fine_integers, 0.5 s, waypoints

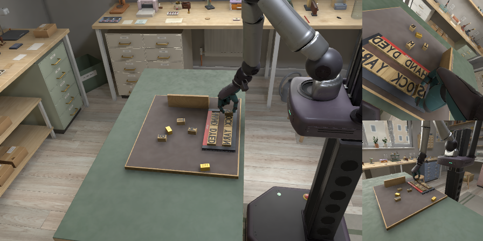R 381 -131 65, -14 0 -99, 99 1 -14, 18, tips 15 24 124, 16 70 125, 7 45 63, -10 42 56, -22 41 51. Base. Camera 336 1000 901, 18 -77 -62, -98 -18 -7
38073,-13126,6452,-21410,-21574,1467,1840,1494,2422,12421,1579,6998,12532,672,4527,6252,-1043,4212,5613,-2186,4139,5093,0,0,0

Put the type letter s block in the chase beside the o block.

38039,-12835,5349,-21762,-21949,575,257,1609,3798,12108,1727,5628,12220,674,4443,6299,-1066,4233,5601,-2105,4055,5141,-24,-51,-2
